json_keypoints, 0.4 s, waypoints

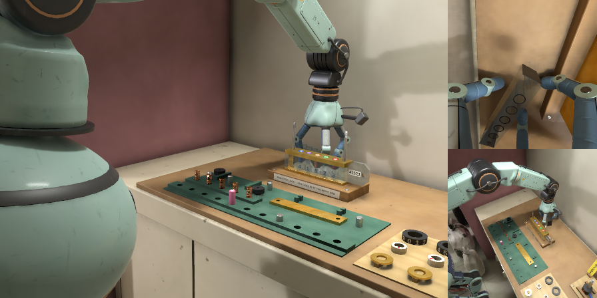R 647 22 26, -1 -1 -100, -94 34 0, 62, tips 0 -39 141, 34 20 141, -34 20 141. Base. Camera -265 -565 341, 68 68 -26, 71 -70 1
{"arm": {"points": [647.7, 23.0, 146.2, 685.5, 8.3, 26.0, 608.2, 36.4, 26.4], "thumb": [0.0, -39.1, 141.0], "index": [33.8, 19.6, 140.9], "middle": [-33.9, 19.5, 140.6]}, "base": [0.0, 0.0, 0.000]}

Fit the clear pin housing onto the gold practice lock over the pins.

{"arm": {"points": [647.6, 22.8, 146.2, 680.3, 10.0, 26.0, 613.3, 34.3, 26.4], "thumb": [0.0, -34.1, 135.0], "index": [28.8, 16.9, 133.7], "middle": [-28.6, 16.8, 133.4]}, "base": [-0.1, 0.0, 0.000]}
